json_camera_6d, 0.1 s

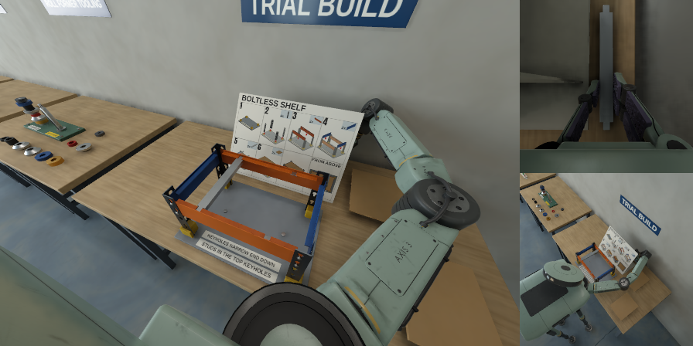R 275 -75 750, -43 50 75, 39 -65 66, 22. Base. Head 23 45. Camera 501, 0 -71 -70
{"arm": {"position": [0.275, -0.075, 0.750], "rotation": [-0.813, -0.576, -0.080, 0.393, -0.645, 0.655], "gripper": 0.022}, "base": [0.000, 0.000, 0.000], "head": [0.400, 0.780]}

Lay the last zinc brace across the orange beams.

{"arm": {"position": [0.275, -0.077, 0.749], "rotation": [-0.813, -0.577, -0.080, 0.393, -0.645, 0.655], "gripper": 0.002}, "base": [0.000, 0.000, 0.000], "head": [0.398, 0.779]}
